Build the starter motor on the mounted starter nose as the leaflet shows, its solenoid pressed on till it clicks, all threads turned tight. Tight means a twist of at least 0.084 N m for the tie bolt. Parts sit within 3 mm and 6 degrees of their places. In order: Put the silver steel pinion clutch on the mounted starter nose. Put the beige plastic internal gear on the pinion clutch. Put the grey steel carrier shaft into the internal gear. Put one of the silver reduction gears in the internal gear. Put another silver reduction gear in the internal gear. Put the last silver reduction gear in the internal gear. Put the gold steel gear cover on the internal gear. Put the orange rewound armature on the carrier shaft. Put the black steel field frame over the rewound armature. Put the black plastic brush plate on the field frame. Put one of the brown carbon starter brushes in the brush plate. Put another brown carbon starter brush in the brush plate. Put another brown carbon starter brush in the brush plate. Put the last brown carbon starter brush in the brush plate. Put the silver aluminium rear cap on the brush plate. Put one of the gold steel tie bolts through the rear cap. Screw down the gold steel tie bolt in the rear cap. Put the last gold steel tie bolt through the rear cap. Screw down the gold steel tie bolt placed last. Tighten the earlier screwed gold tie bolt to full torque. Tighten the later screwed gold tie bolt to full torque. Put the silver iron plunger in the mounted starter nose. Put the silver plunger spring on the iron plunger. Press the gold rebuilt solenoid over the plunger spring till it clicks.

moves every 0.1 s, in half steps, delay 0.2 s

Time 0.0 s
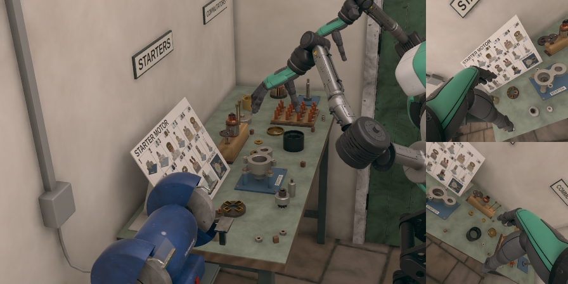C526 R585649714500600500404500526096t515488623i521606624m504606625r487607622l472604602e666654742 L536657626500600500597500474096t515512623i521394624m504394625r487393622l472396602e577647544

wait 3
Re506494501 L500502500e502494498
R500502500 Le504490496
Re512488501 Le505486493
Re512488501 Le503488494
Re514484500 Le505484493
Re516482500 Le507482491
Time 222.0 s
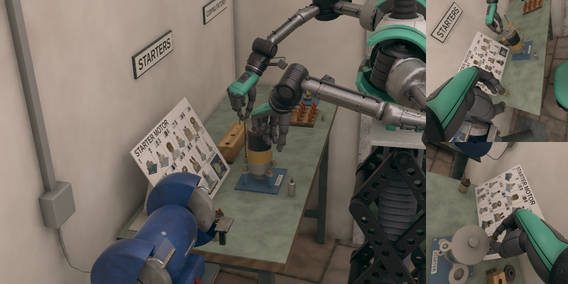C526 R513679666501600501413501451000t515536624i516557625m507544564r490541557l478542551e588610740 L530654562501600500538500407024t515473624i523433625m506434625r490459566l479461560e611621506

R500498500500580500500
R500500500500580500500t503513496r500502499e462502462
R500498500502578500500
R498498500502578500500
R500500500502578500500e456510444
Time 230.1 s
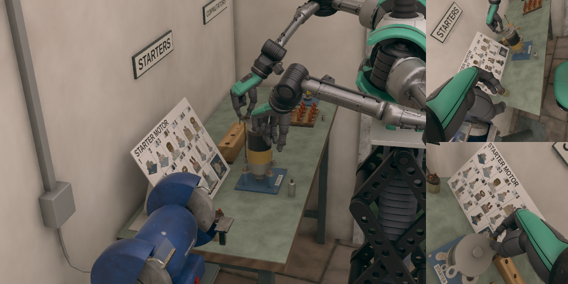C526 R513679667500600500400500493000t515536624i516556626m506545563r490543556l478542551e584607735 L530654563501600500538500407024t515473624i523433625m506434625r490459566l479461560e611621506

R498500500502582500500e454504445
R498500500500582500500
R498500500500582498500e457508436
R500500500502582498500e461502434
R500500500502582498500
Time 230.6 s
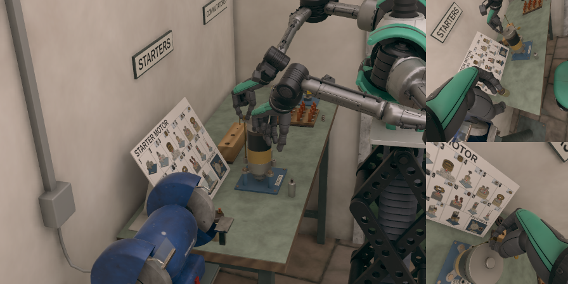C526 R513679667499600500421499562000t515535624i516556625m506545563r490543556l478542551e573609722 L530654562500600500538500407024t515473624i523433625m506434625r490459566l479461560e611621506

R500500500502582498500
R500500500500582498500
R500500500500576498500e481522450
R500500500500564498500e485502455
R502500500500548498500e488490463
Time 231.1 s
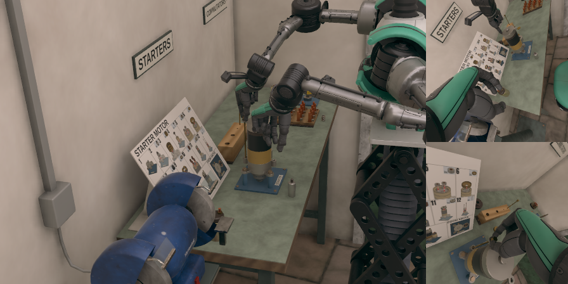C526 R513679667499600501483499598000t514535624i516556625m506545563r490543556l478542551e566613707 L530654562500600500538500407024t515473624i523433625m506434625r490459566l479461560e611621506

R502498500500530498500
R502500500500516498500e497492486
hold
hold
R500500500
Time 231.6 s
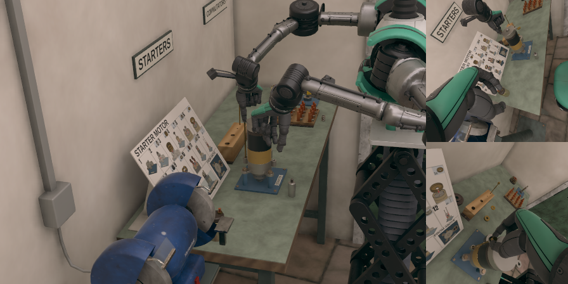C526 R514679667499600501514499599000t515535624i516556625m506545563r490543556l478542551e565611702 L530654562500600500538500407024t515473624i523433625m506434625r490459566l479461560e611621506

Ri502488495
R500500500500498500500t502507498i501494498
R500500500500494500500t500499500i500500501
R500500500500490500500i500501500
R500500500500488500500t500498500i500501500
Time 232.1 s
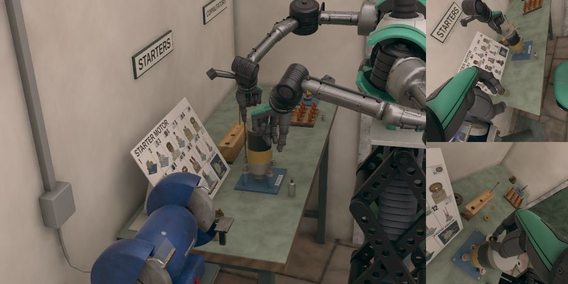C526 R514679667499600501512499599001t515535624i516557626m506545563r490543556l478542551e565611702 L530654562501600500538500407024t515473624i523433625m506434625r490459566l479461560e611621506

R500500500500478500500t500498500i500502499
R500500500500466500500t500497500i499503499
R500498500500448498500t500498500
R500498502500428500500m500500501e517474542
R500500502500412500500i500501500m500500502r500499502l500499501
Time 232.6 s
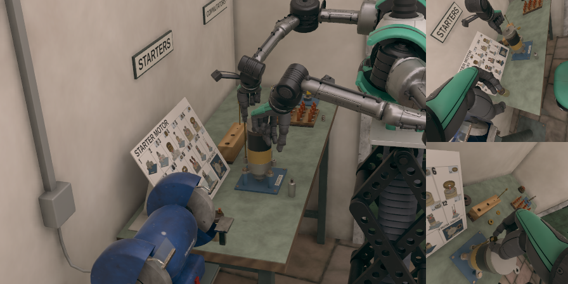C526 R513679667500600501485499599006t515532624i516560625m506545563r490543556l478542551e566609706 L530654562501600500538500407024t515473624i523433625m506434625r490459566l479461560e611621506

R500500500500400500500l500499504e533468565
R500500500500396500500i500501500m500499507r500498506l500499503
R502500500500394500500e551480579
R500500500498394500500r500499504l500500502
R500500500498392498500m500500502e556492568
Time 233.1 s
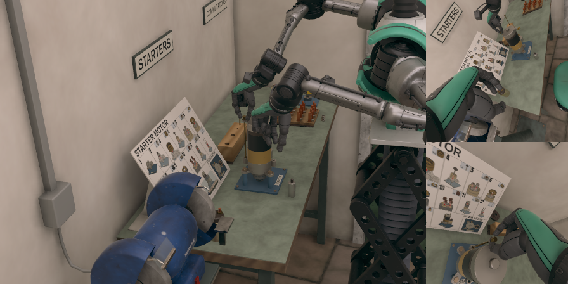C526 R513679667500600501413499550006t515532624i516562625m506543569r490541561l478540554e575602723 L530654562501600500538500407024t515473624i523433625m506434625r490459566l479461560e611621506

R500500502500398500500r500500501
R500500502498404500500l501500501e538488536
R500500502498412500500m500500501r500500501l501499502e526480519
R498500502498424500500l501500501
R496500502498434500500l500499501
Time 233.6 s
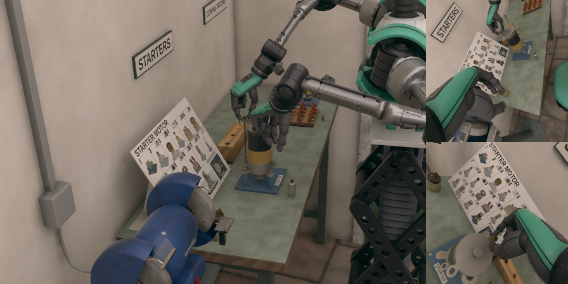C526 R514679666501600501407501462006t515532624i516562625m507543571r490541563l478540557e586598736 L530654563500600500538500407024t515473624i523433625m506434625r490459566l479461560e611621506

R496500500498436500500e503540514
R496500500500432500500e500572516
R498500502500426500500m500500501r500500501e495596509
R500500502500420500500l501500501
R500502502500408500500m500500502r500500502
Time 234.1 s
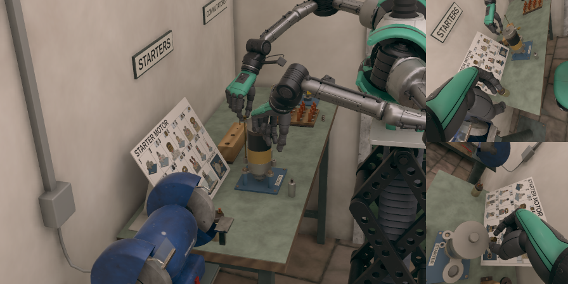C526 R513679666501600501448502415007t515531624i516562625m507543572r490541564l478539558e587611738 L530654563500600500538500407024t515473624i523433625m506434625r490459566l479461560e611621506

R500498498500398500500l500500502
R500500498500394500500l500500501
R500500498500394500500e439512416
R500500500500400500500
R502500500502410500500r500499500
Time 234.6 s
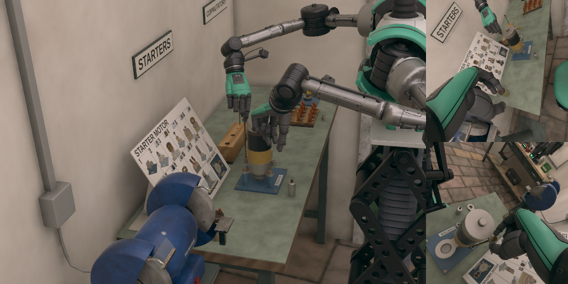C526 R514679666500600500534500406006t515531624i515562625m507543574r490541566l479539559e575622724 L530654562501600500538500407024t515473624i523433625m506434625r490459566l479461560e611621506

R502500500502426500500e462488424
R500500500502442500500
R500500502502462502500
R500500502502478500500
hold
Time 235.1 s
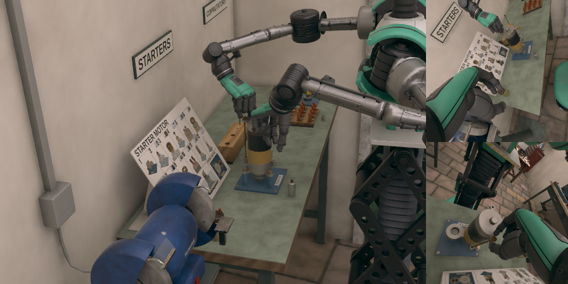C526 R514679666501600500582499443006t515531624i516562625m507543574r490540566l479539559e566621707 L530654562501600500538500407024t515473624i523433625m506434625r490459566l479461560e611621506

hold
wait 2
Rt500503500i500498500
R500500500500498502500t500504500i500497500
Rt500504500
Rt500504500i500496500
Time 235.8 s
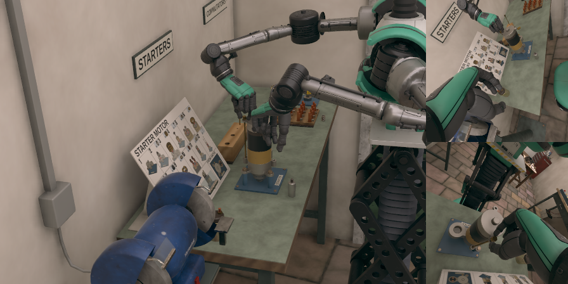C526 R514679666501600501584500446005t515533624i516561625m507543574r490540566l479539559e566620706 L530654562501600500538500407024t515473624i523433625m506434625r490459566l479461560e611621506

R500500500500506500500t500499500i500496500
R502500500500516500500
R502500502500532500500t500503499i500498499
R500500502500546500500t501510497i501495498m500500499r500501499l500500499e519498546
R500500502500562500500t502516495i502490496m500500497r500500497l500500497
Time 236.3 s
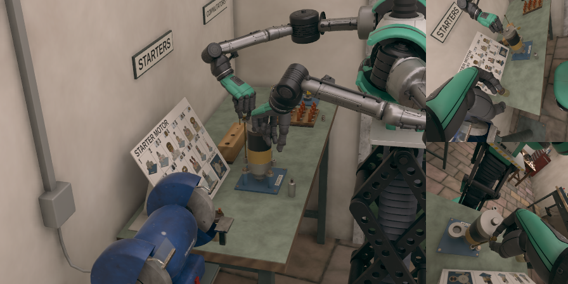C526 R514679666500600501580501440002t515533624i516557625m507543574r490540566l479539559e567621710 L530654562501600500538500407024t515473624i523433625m506434625r490459566l479461560e611621506

R500500500500574500500t503516495i502488496l501500497
R502500500498578500500t503514496m500500497r500500497e540498574
R502500500498578500500m500500497r500500497l501501498
R500500500500580500500m500500497l500500498
R500500500500580500500m500500497r500500497l500500498e544480556
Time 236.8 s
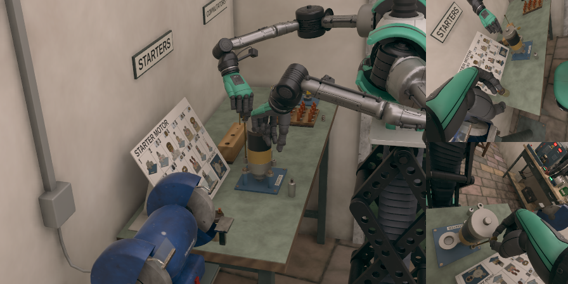C526 R514679666501600501531501405000t514536624i516557625m507543570r490540562l479539556e576620727 L530654563501600500538500407024t515473624i523433625m506434625r490459566l479461560e611621506

R500500500500580502500m500500497r500500497l500500498
R500500500498580502500
R500500500498578502500m500500497r500501498l500501498
R500500498498578500500e520446516
R500500498500576500500
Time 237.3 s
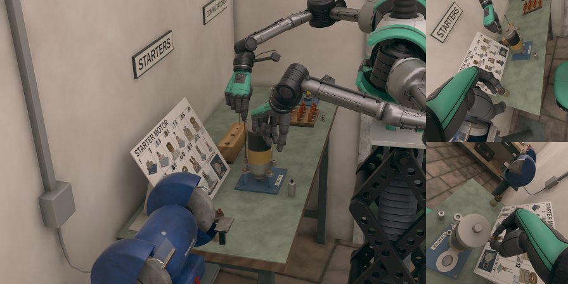C526 R514679666500600501459501409000t515536624i516557625m507544566r491540558l479540553e587613739 L530654562501600500538500407024t515473624i523433625m506434625r490459566l479461560e611621506

R500500498500572500500i502488495m500501498r499501499l500501499e504458498
R500500498500572500500e500488498
R500500500500574500500
R498500500500578500500r500501499
R498500500500580500500
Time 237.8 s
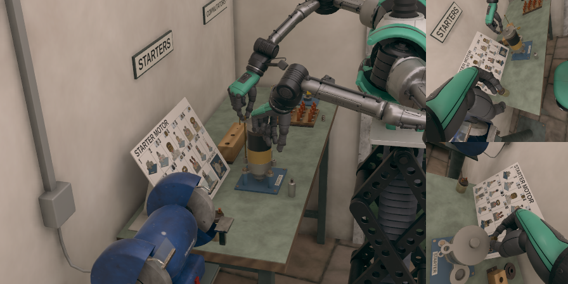C526 R514679666500600501411501454000t514537624i516557625m507545563r490541557l478541551e588605738 L530654562501600500538500407024t515473624i523433625m506434625r490459566l479461560e611621506

R498500498500582500500e464504466
R498500500500582500500
R498500500502582500500
R496500500502580500500e454506443
R498500500502580500500t505514495i502488496r500501499
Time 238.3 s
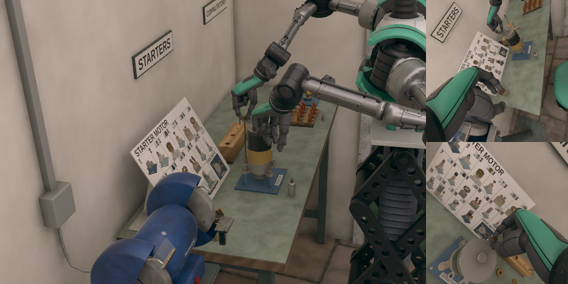C526 R514679666500600500403500524000t514537624i516557625m507545563r490542556l478541551e579606730 L530654563500600500538500407024t515473624i523433625m506434625r490459566l479461560e611621506

R498500500502582500500e459508440
R498500500500582498500e461504436
R498500500500582498500
R498500502502582498500
R498498502502582498500
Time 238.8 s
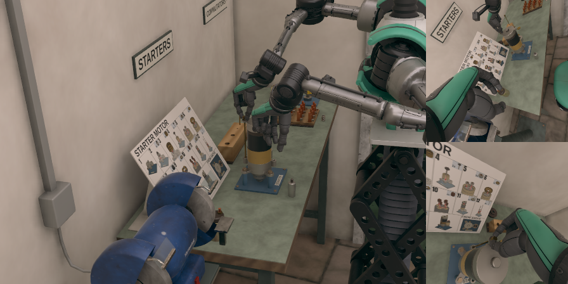C526 R513679666499600500443499582000t515536624i516557625m507545563r490543556l478541551e569608715 L530654562500600500538500407024t515473624i523433625m506434625r490459566l479461560e611621506

R498498500500574498500e481522450
R500500500500564498500
R500500502500548498500e491502469
R502500502500530498500e494492479
R500498502500516498500
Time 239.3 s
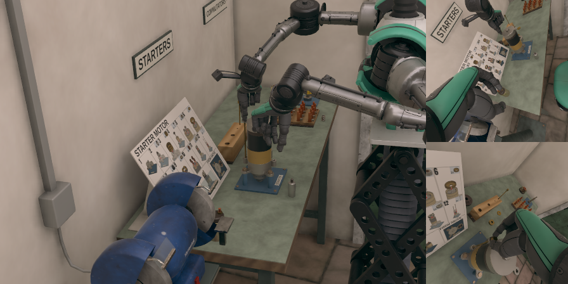C526 R514679666499600501504499600000t515536624i516557625m507545563r490543556l478541551e565613703 L530654562500600500538500407024t515473624i523433625m506434625r490459566l479461560e611621506

R500498502500508498500
hold
hold
R500500500500496498500t503510497i501492497
R500500500500492498500t501503499i501498499
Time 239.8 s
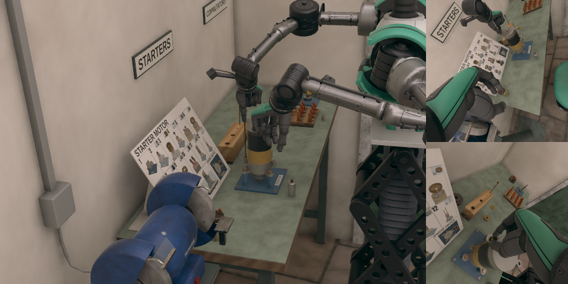C526 R514679666499600501514499599000t515536624i516557625m507545563r490543556l478541551e565612702 L530654562500600500538500407024t515473624i523433625m506434625r490459566l479461560e611621506

R500498502500488498500t500499500i500501500
R500500502500484498500t500498500i500501500
R500500500500474498500t500498500i499502500
R500500500500460500500t500498500e509482523
R502498500500440500500i500502500
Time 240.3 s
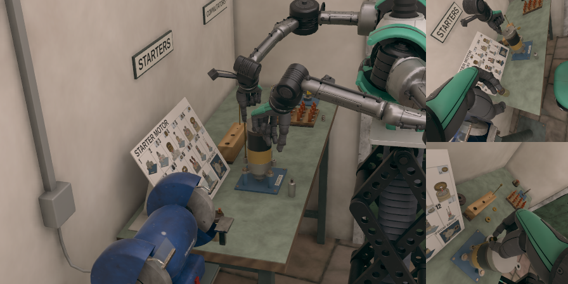C526 R513679667500600501503499600003t515534624i516559625m507545563r490543556l478541551e565611704 L530654562501600500538500407024t515473624i523433625m506434625r490459566l479461560e611621506

R502498500500420500500i500501500m500500501r500500501l500500501e521468550
R500500502500406500500m500500502r500499502
R500500502500396500500i500501500l500499504e538472570
R500500500500392500500m500497504r500497503
R502500500500392500500m500498504r500498503l501499503e553484577
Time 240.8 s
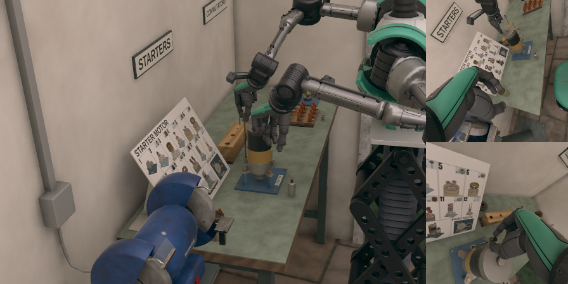C526 R513679667499600501440499580006t515532624i516561625m507545564r490542557l478541552e571604718 L530654562501600500538500407024t515473624i523433625m506434625r490459566l479461560e611621506

R502500500500392498500l501499502
R500500500500394498500t499499500r500500502e555490564
R500500502498402500500m500501501
R500502502498410500500m500501501r500501501e536486532
R498502502498418500500
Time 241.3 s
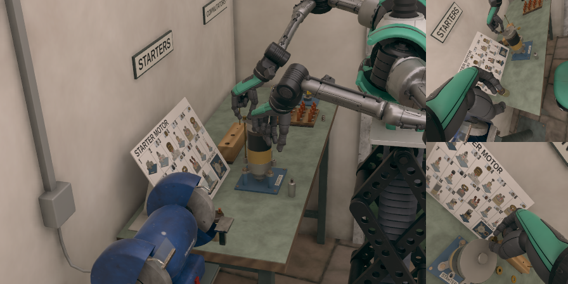C526 R514679666501600502400501494005t515532624i516562625m507542568r490540561l479540556e584601735 L530654563501600500538500407024t515473624i523433625m506434625r490459566l479461560e611621506

R496500502498428500500m499500501
R496500502498434500500
R496500500498434500500e499548510
R496500500500428500500t500499500
R500500500500422500500m500500502r500500501l500500501
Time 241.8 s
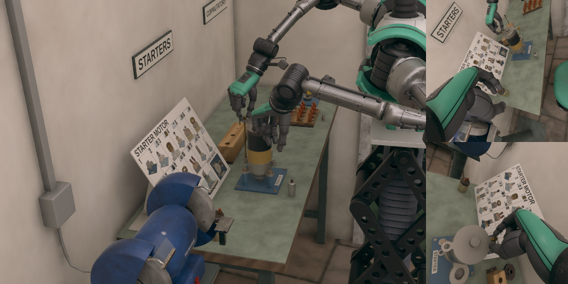C526 R514679666500600501427501431005t515532624i516562625m506543569r490541562l479540556e587603738 L530654562501600500538500407024t515473624i523433625m506434625r490459566l479461560e611621506

R500500500500412500500r500500502l500500502
R500500500500400500500m500500502
R500500498500394500500i499500500m500500502r500500502l500500502
R500500498500392500500m500500502r500500502e437520420
R500500498500394500500m500500502
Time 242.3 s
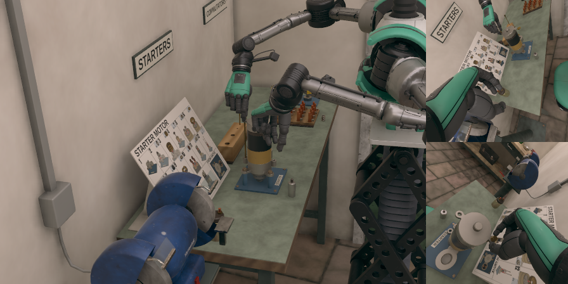C526 R514679667500600501498501400006t515531624i516562625m506543571r490541563l478539558e579619731 L530654563500600500538500407024t515473624i523433625m506434625r490459566l479461560e611621506

R502498500502402500500m500501502r500500502
R502500500502416500500
R500500502502432500500e468492427
R500500502504450500500
R500500502504468502500
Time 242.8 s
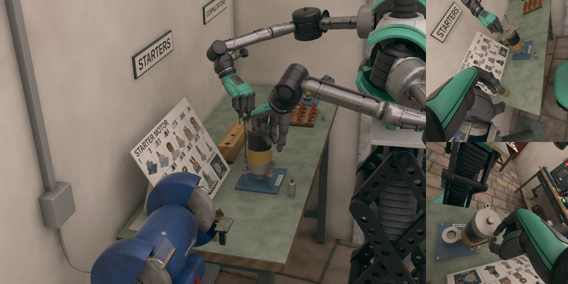C526 R514679666501600499575499433007t515531624i515562625m506543574r490541566l478539559e567620709 L530654562501600500538500407024t515473624i523433625m506434625r490459566l479461560e611621506

R500500502502484502500
hold
hold
hold
hold
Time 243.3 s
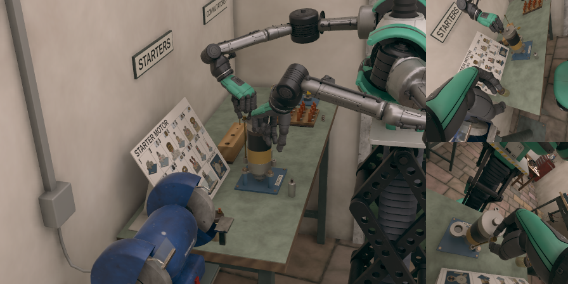C526 R514679666500600501587500450007t515531624i515562625m506544574r490541566l478539559e566619705 L530654562501600500538500407024t515473624i523433625m506434625r490459566l479461560e611621506

R500500498t500504500i500496500
hold
Rt500504500i500496500
R498500502500502500500t500499500i500495500
R500500502500508500500
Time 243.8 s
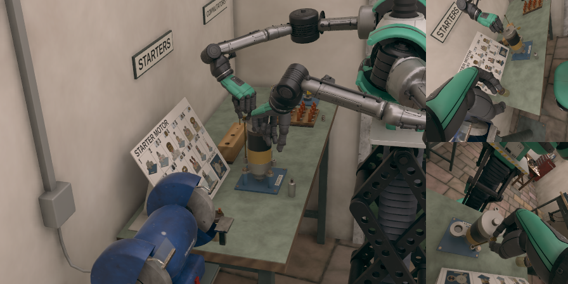C526 R514679666500600501587501450002t515534624i516558625m506544574r490541566l478539559e565619705 L530654562501600500538500407024t515473624i523433625m506434625r490459566l479461560e611621506

R500502500500516500500t500502499i500497499
R500502502500530500500t501509498i501493497m500500498r500500498l501500499
R498502502500546500500t501514496i502488495m500500497r500500497l501500497
R498500502500562500500t502514496i503487495m500500497e529498563
R500500502498574500500i502487495m500500497r500500497
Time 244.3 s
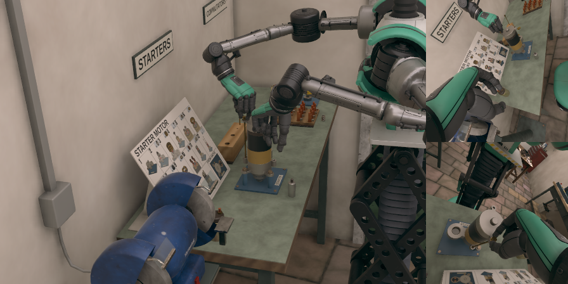C526 R514679666500600502574501432000t514535624i516557625m506544573r490541565l479540558e568620711 L530654562501600500538500407024t515473624i523433625m506434625r490459566l479461560e611621506

R500500502498580500500m500500497r499500497l500500498
R500500500500580500500m500500497l500500498e548492573
R500500500500580500500t503513496m500500497r500500497l500501498
R500500500498580500500
R500500500498580502500m500500497r500501497l500501498e548472553
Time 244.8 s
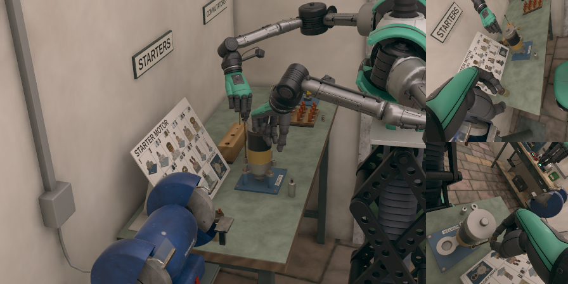C526 R514679666501600502512502401000t514535624i516556625m506544568r490540560l479540555e578619729 L530654562501600500538500407024t515473624i523433625m506434625r490459566l479461560e611621506

R500500500500580502500
R500500500500580500500
R500500500498580500500m500500497r500501498l500501498e522444516 Le498500500
R500500500498576500500
R500500500500570500500e504456496
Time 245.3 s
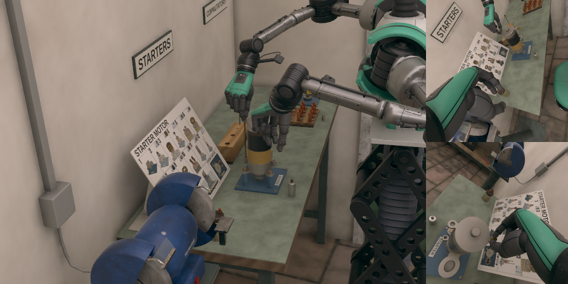C526 R514679666501600501443501418000t514535624i516556625m506544565r490541557l478541552e587608738 L530654562501600500538500407024t515473624i523433625m506434625r490459566l479461560e611620506

R502500500500570500500e502500502
R500500500500576500500
R498500500500582500500
R498500500500582500500
R498500500500582500500
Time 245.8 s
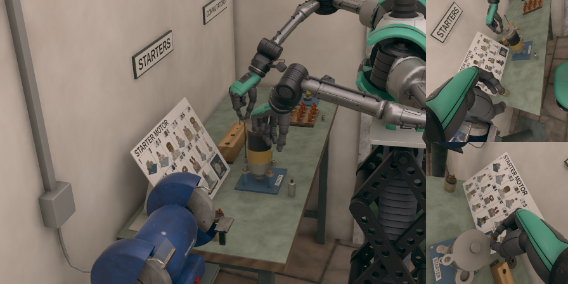C526 R513679666500600501404501472000t514536624i516556625m507544563r490542556l478542551e587605737 L530654563501600500538500407024t515473624i523433625m506434625r490459566l479461560e611620506

R498500500500582500500
R498500500502582500500
R498500500502582500500e453504441
R498500500502582500500t504514495m500501500r499501499
R500500500502582500500e459508440
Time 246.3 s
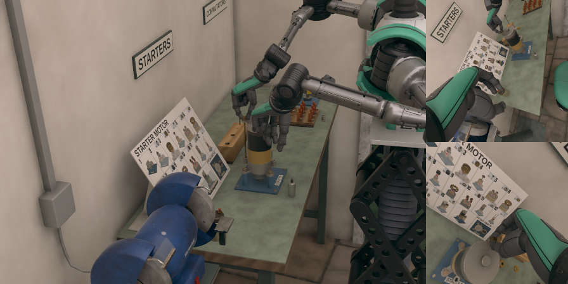C526 R513679667499600500410499543000t514535624i516556625m507544563r490542556l478542551e577607727 L530654563500600500538500407024t515473624i523433625m506434625r490459566l479461560e611620506

R500500500500582498500e461506434
R498500500500582498500
R498498500500582498500
R500498500500582498500
R500500500500576498500e481522450
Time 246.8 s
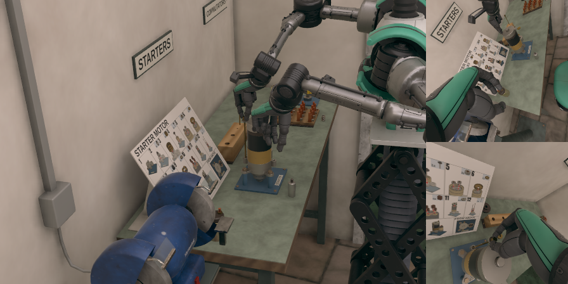C526 R513679667499600500462499592000t514535624i516556625m507545563r489543556l478542551e568610712 L530654562500600500538500407024t515473624i523433625m506434625r490459566l479461560e611620506

R500500500502564498500e485502453
R500498500502548498500e490496465
R500498500500530498500
R500500500498516498500t506514496i502488496
hold
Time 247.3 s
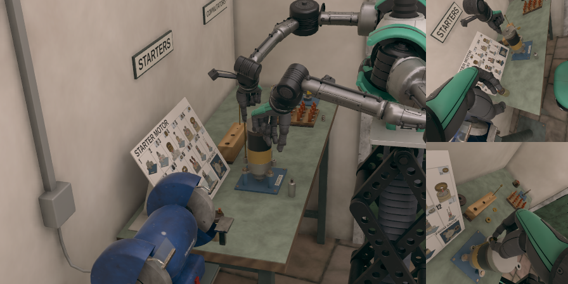C526 R513679667499600502511498599000t514535624i516556625m507545563r489543556l478542551e565613702 L530654562501600500538500407024t515473624i523433625m506434625r490459566l479461560e611620506

hold
R500500500500502498500
hold
R500500500t504513496
R500500500500498498500t502506498i501494498
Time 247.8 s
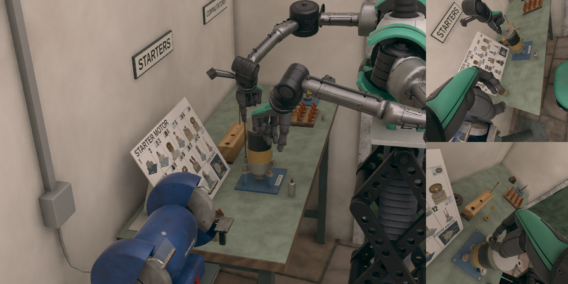C526 R514679667499600502514499599000t515536624i516557625m507545563r489543556l478542551e565613702 L530654562500600500538500407024t515473624i523433625m506434625r490459566l479461560e611620506

R500500500500492498500t500499500i500500499
R500500500498490498500t500499500i500501500
R500500500498488498500t500498500i500502500
R500500500500480498500i500502500
R502500500500468498500t500497500i499503500e506486517
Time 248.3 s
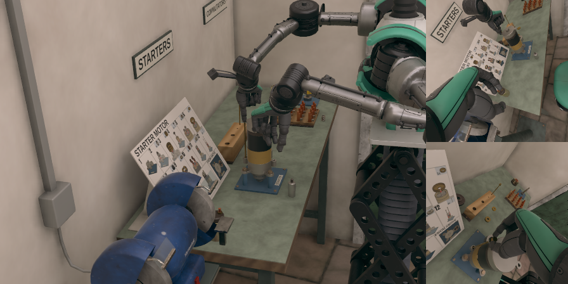C526 R513679667499600501507499600003t515533624i516558625m507545563r489543556l478542551e565612703 L530654562501600500538500407024t515473624i523433625m506434625r490459566l479461560e611620506

R502500500500452498500t500498500
R502498502500432500500t500499500i499502500m500500502r500499502l500499501e517470542
R500498500500416500500m500501504
R500500500500406500500i500501500m500499506r500498506l501497503
R500500500500400500500r500500504l501499505e540476572
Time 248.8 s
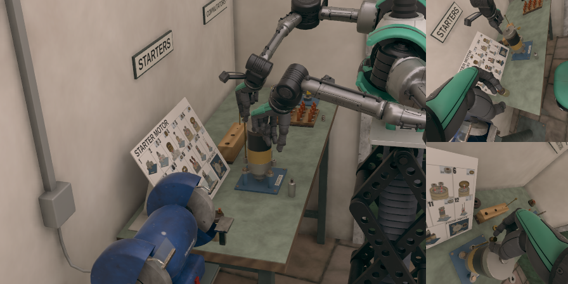C526 R513679667499600501457499590007t515531624i515561625m507545565r490542557l478541552e568607712 L530654562501600500538500407024t515473624i523433625m506434625r490459566l479461560e611620506

R500500502500398500500r500499503l501499503
R500500502500398500500m500500502r500500502l501499503e550482569
R500500500500398498500m500500502r500500502l500500502
R502500500500398498500r500500502l500500502
R500500502498400500500m500500502r500500502e548496549
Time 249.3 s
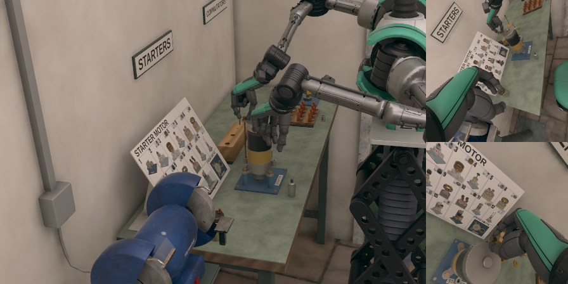C526 R513679666500600501402500520006t515532624i515562625m507544570r490541562l479539557e580602730 L530654562501600500538500407024t515473624i523433625m506434625r490459566l479461560e611620506

R500500502498408500500l501500501e533478527
R498500502498422500500
R496500500498432500500
R496500500498436500500m499500501
R498500500498436500500r500499501e504558516
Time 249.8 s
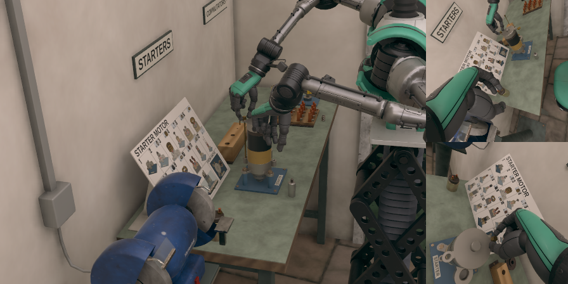C526 R514679666500600501417501444006t515532624i515562625m507544572r490541564l479539558e587600737 L530654562500600500538500407024t515473624i523433625m506434625r490459566l479461560e611620506

R498500500498434500500e501586514
R500500504500428500500l500500501e490588499
R500500504500416500500
R500502500500404500500m500500501
R498498496500398500500r500500501
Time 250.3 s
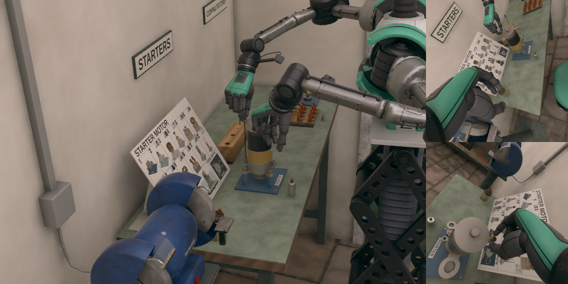C526 R514680667501600501467501405007t515532624i516562625m506544573r490540565l479539559e585617737 L530654563501600500538500407024t515473624i523433625m506434625r490459566l479461560e611621506

R500500498500400500500e442514428
R502500498500406500500
R502498500502418502500
R502500500502434500500
R500500502502450500500
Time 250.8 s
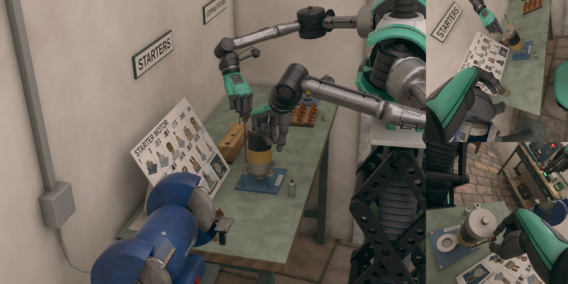C526 R514679666500600500550500414007t515532624i516562625m506544574r490540566l479539559e572622720 L530654562501600500538500407024t515473624i523433625m506434625r490459566l479461560e611620506

R500502500502468500500
R500500500502482500500e490490479
hold
R500500502
hold
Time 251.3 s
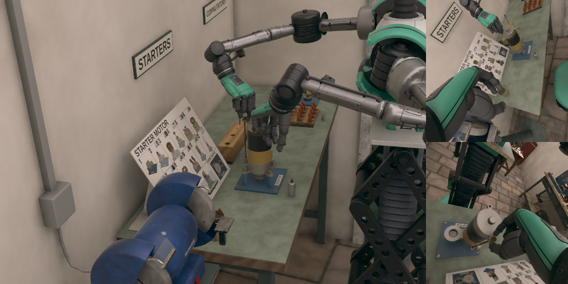C526 R514679666501600501572500430006t515532624i516562625m506544574r490540566l479539559e568621712 L530654562501600500538500407024t515473624i523433625m506434625r490459566l479461560e611620506

hold
R500500500500472502500t500504500i500496500
R500500500500450502500t500505500i500495500
R500500498500462500500
Rt500499500i501495500
R500502502500504500500t500502499i500497499
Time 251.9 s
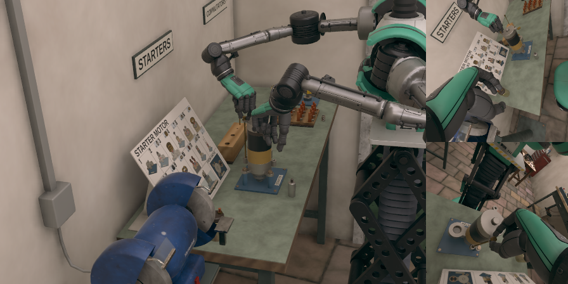C526 R514679666500600501586500449002t515534625i516558626m506544574r490540566l479539559e566621705 L530654562501600500538500407024t515473624i523433625m506434625r490459566l479461560e611620506

R500502502500516500500t501508497i501492497m500500499r500501499l500500499
R500502502500532500500t501514496i502488495m500500497r500500497l501500497
R500500502500548500500t502515495i502487495e519500550
R500500502500564500500m500500497r500500497
R500500502500574500500m500500497r500500497l501501498
